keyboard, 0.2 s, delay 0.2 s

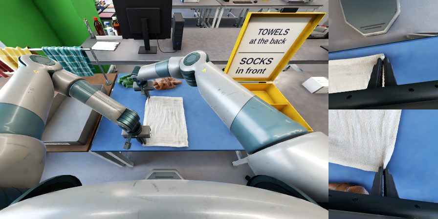R -125 637 580, 7 97 25, -100 7 1, 4. L -122 639 220, 8 100 0, -100 8 1, 6. Base. Head 0 54. Camera 654, 0 81 58, 100 0 0

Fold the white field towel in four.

R> d4 r10 j1 x2 L> d3 r10 j1 x2
